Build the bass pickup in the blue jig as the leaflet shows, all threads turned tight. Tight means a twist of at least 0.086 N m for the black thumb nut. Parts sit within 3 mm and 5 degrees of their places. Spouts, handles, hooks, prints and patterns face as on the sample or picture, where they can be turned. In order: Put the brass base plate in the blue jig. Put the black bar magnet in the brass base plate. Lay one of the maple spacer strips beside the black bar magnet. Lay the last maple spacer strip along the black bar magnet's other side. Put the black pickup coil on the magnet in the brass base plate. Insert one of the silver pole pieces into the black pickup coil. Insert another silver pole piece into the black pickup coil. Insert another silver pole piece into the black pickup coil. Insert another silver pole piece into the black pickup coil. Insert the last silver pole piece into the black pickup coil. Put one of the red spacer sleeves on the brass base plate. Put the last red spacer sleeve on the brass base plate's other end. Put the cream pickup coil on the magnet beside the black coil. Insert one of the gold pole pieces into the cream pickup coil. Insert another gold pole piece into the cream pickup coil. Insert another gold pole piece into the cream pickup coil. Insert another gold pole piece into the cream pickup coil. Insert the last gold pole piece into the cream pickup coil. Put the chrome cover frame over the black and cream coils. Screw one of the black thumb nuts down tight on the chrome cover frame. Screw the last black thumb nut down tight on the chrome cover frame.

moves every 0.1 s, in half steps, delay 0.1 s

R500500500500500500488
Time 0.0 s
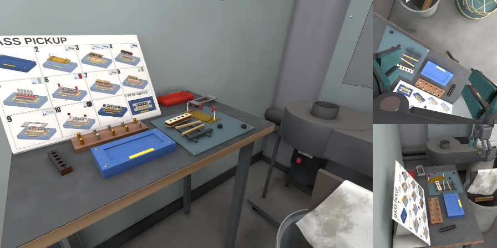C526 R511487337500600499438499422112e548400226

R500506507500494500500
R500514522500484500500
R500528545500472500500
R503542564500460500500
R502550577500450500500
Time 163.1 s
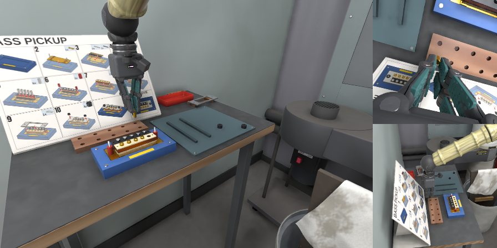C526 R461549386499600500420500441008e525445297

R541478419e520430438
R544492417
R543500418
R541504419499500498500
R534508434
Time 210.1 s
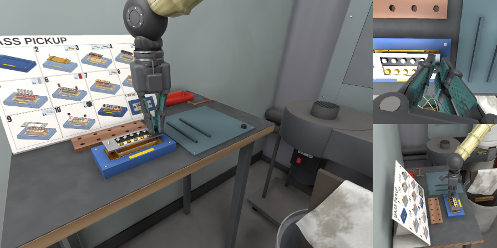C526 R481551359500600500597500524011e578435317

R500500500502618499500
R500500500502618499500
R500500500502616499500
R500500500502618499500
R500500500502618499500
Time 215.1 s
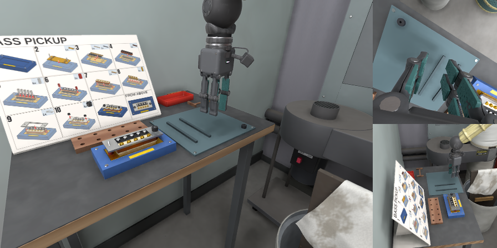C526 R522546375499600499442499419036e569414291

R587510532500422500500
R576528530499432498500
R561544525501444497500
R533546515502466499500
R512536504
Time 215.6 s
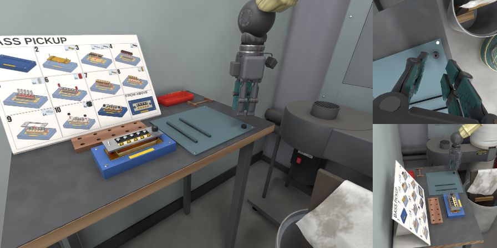C526 R544552384500600499507499400036e597419304

R501518497500498500500
R498504497
hold
hold
R501510494502502499493
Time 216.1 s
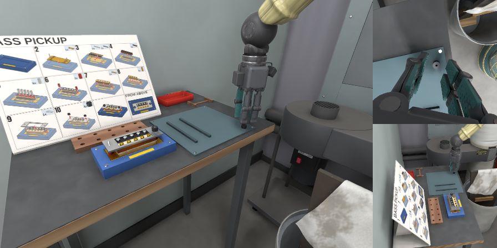C526 R546557384499600500512500401036e599422307

R502520492
R501524494
R499520498
R499512498
R499504498500502500478
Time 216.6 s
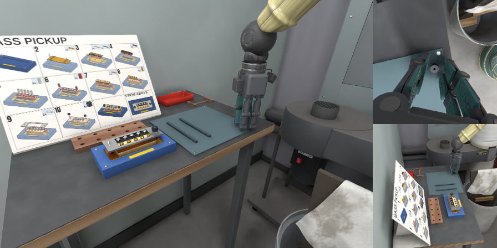C526 R546562383500600500512500401029e597423308

hold
R500498500500500500500
hold
R500496500
R499480498500500500497
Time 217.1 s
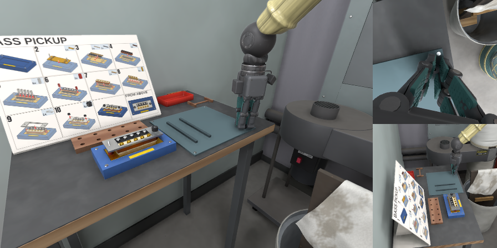C526 R546562383500600500511500401010e597423308

R495460496500496500497
R484436489500486500497
R467424481500472500497
R441434471500452500497
R421458462499434498497
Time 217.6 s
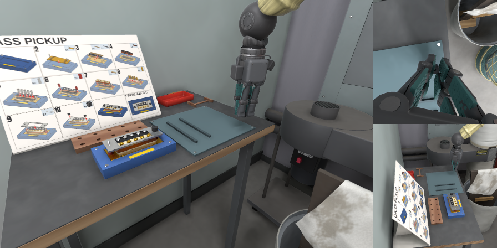C526 R542550381499600500522500402010e600419303

R411482457499424498497
R407496455499420498497
R406500453500420500497
R404502454498422501497
R404502454498422501497
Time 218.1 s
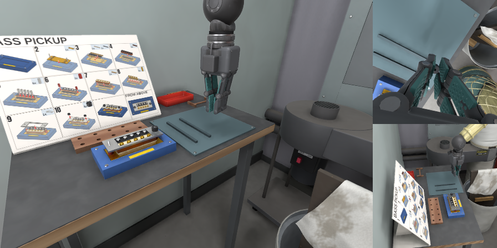C526 R518544370501600500580500440010e598421306

R406502453498420501497
R406500453498420501497
R406500453498420501497
R404502454498420501497
R405502456498422501497
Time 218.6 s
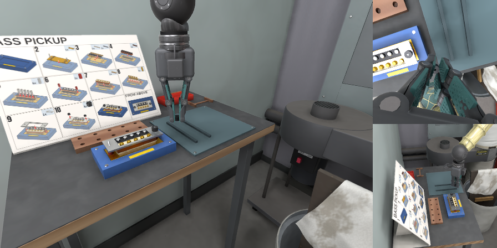C526 R492544358501600500599499513010e588429314

R406500453498422501497
R406500453498422501497
R410504455498424501497
R418508460499430503497
R443512470499450503500
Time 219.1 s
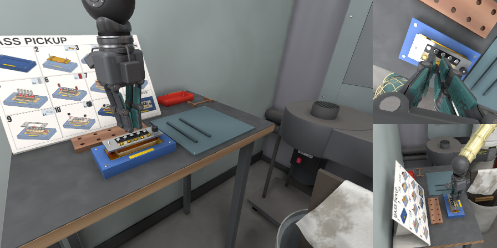C526 R466544346501600500564499577010e573438319

R468516483500472500497
R486510493500488500497
R496504498499496503497
R502500499499500503497
hold
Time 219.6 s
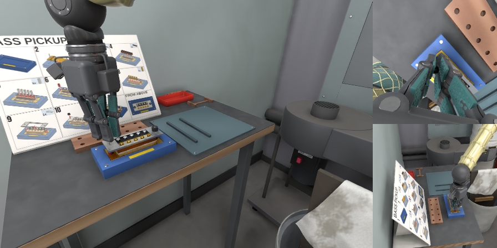C526 R458547342500600500541500591010e566442320

R500500500500500500497
R500502500500500500497
R501504502500500500497
R501506502502500499497
R500506500502500499497
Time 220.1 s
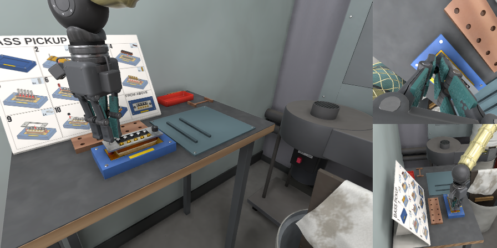C526 R458548342499600500541500591010e567443320

R499506498500500500497
R500508500500500500497
R500508500500500500497
R502512499500500500497
R502516499499500498497
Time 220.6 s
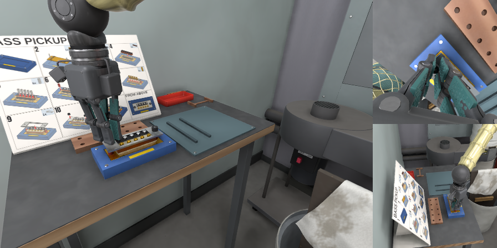C526 R458549342500600500541500591010e566443320

R501510502499500498497
R501506502500500500497
R501506502500500500497
R501506502500500500497
R501506502500500500497
R501504502500508500497
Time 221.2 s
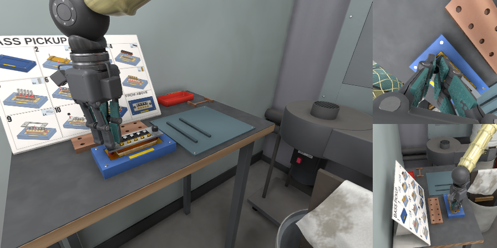C526 R458551342500600500541500591010e565444321

R501504502502548499497
R501504502502590499497
R501504502502612499497
R500504500502618499497
R500504500503620501497
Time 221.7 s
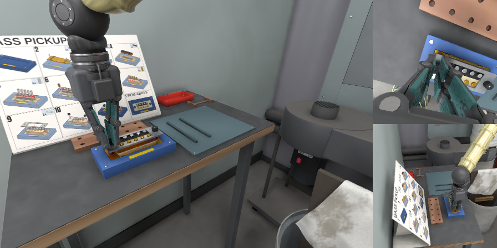C526 R458551342500600500584500555010e561438314

R500502500503620501497
R500502500502618499497
R500502500502618499497
R500502500502618499500
R500502500502618499500
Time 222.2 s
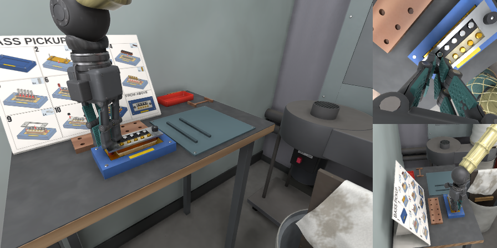C526 R458551341500600499586500448010e549428298

R500502500502618499500
R500502500502618499500
R499502503502618499500
R499502503503618498500
R499502503503616498500
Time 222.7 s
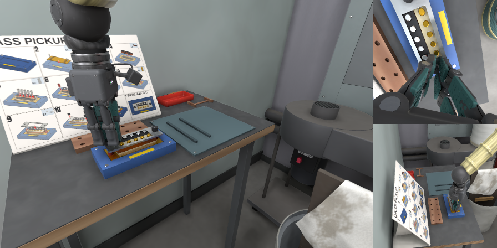C526 R458551341499600499490499400010e535423280

R501500502502618499500
R501500502503618501500
R501500502503616501500
R501500502502616499500
R502500503502616499500
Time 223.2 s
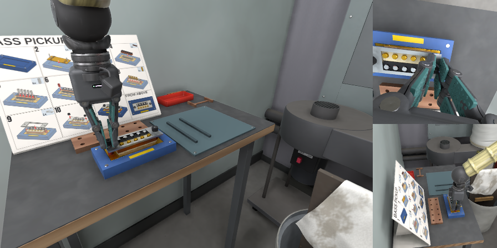C526 R458551342499600499406499465010e519426262

R502500503502606499500
R502500503502594499500e470518467
R504502502502588499500e491506489
R504502502502586499500e501500502
R504502502502586499500e496502498
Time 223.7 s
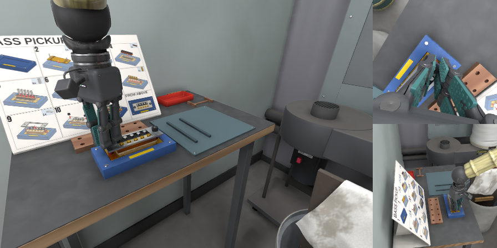C526 R458551342499600499418500558010e510431252

R504502502502566499510e495502496
R504502502502532499500
hold
hold
R500498500500472500500
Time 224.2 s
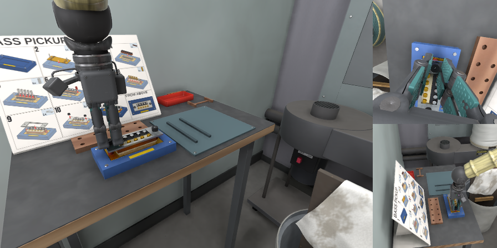C526 R458552342500600500454500589020e509431252

R500496500499426498500
R501496502499394498500
R500498500500384500500
R499498498500382500500
R499498498499382498500
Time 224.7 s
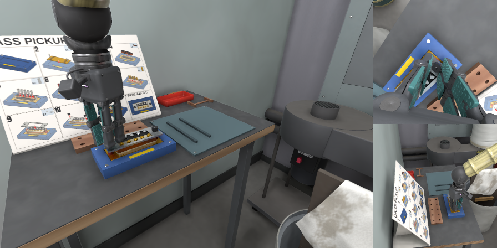C526 R458551342500600500407500537020e519426262

R499500498499382498500
R497500499497384499500
R499498498497384499500
R499498498500384500500
R499500498500384500500
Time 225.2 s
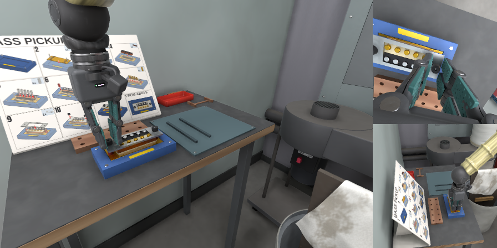C526 R458551342500600500426500432020e535423280

R498500497497384499500
R501500497497384499500
R502500499499384498500
R501500497499382498500
R499500498497382499500
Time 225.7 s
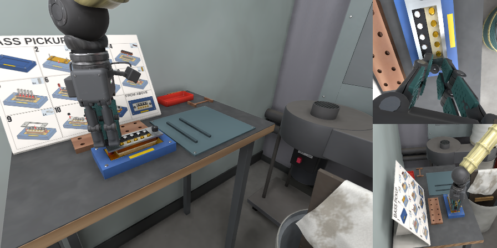C526 R458551342500600500528500404020e549428298

R500502500498384501500
R500502500498384501500
R502500499499384498500
R500498500499388498500e536544553
R499500498497388499500
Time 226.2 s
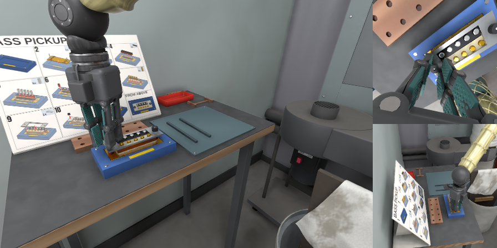C526 R458551342500600500599500483020e561438314

R500500500497388499500
R502500499498390501500
R501500497498392501500
R500500500499402498480
R500500500499444498500
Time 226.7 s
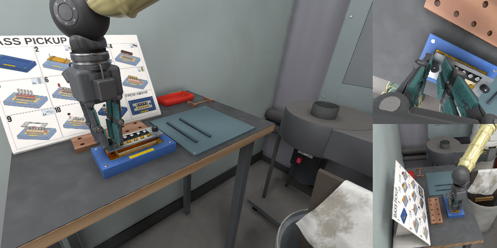C526 R458550342500600500563500578020e569449326

R499500498500482500500
hold
R502500499500512500500
R502500499500552500500e495488489
R502500499500590500500
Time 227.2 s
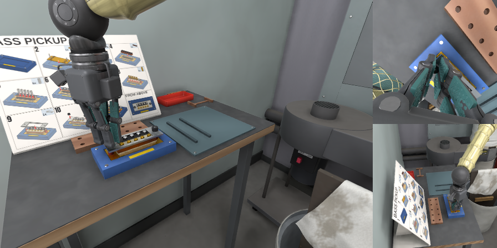C526 R458550342500600500544500590009e569451327

R502500499502608499500
R502500499502612499500
R500500500502614499500e475458461
R500500500502614499500
R500500500503614498500
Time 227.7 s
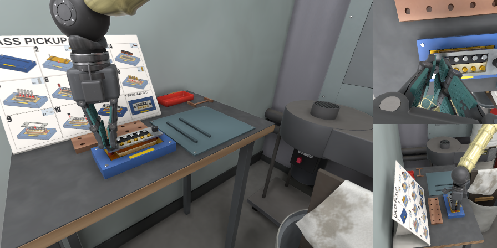C526 R458551342500600499599500515009e564442319

R500500500503616498500
R500500500503618498500
R500500500503618501500e457462440
R500500500504618500500
R500500500503618498500
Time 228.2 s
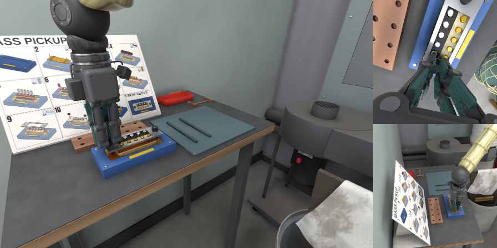C526 R458551342499600499558500418009e554431305

R500500500502618499500
R500500500502616499500
R501500502502616499500
R501500502502618499500
R501500502503616498500e444494431
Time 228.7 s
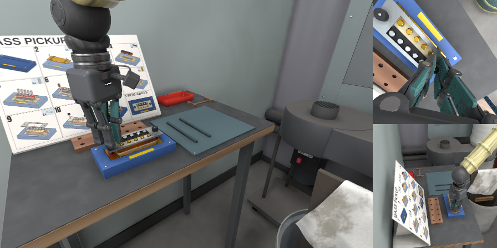C526 R458551341499600499452499412009e540424286

R501500502503616498500
R502500503502616499500
R502500503502616499500
R502500503502616499500
R504500502502618499500
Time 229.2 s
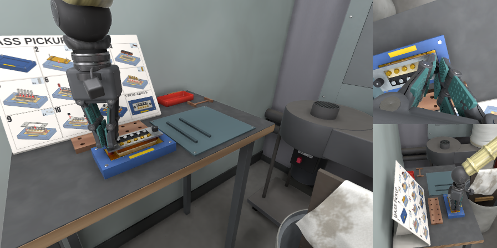C526 R458551342499600499400499505009e525424269

R504500502503616498500
R504500502503614498500
R504500502502580499500
R504500502502534499500
hold
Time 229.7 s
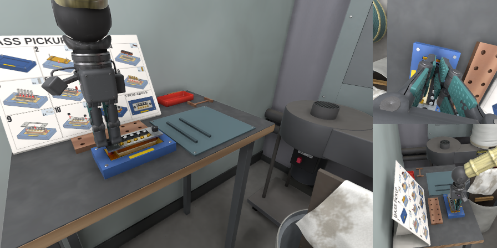C526 R458551342499600499451500587009e511430253

hold
R500500500500500500500
hold
hold
hold
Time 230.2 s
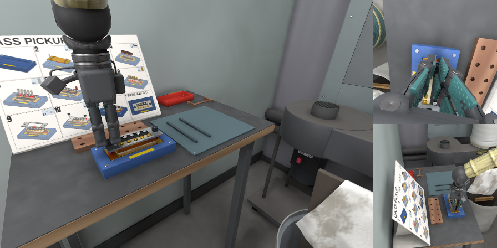C526 R458551342499600499455500589009e510430252

R500500500500500500500
hold
hold
hold
R500500500500498500511
hold
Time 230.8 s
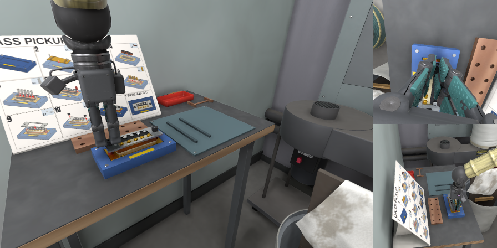C526 R458551342499600500455500589009e510430252

hold
hold
R502500499500496500500
R502500499501460497500
R503500501501418497500
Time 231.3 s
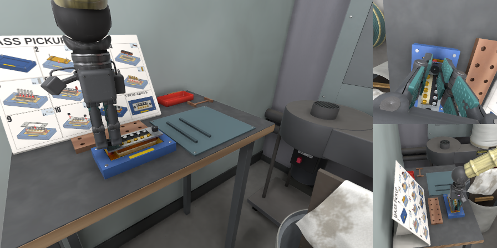C526 R458552342500600500450500587020e510430252

R502498503500396500500
R501498502500386500500
R500498500500384500500
R499500498499384498500
R499500498499382498500
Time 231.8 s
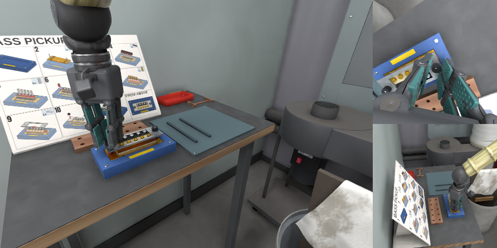C526 R458551342500600500400500502020e523425266

R499498498499384498500
R499498498497384499500
R499498498497384499500
R499500498500382500500
R499500498500384500500
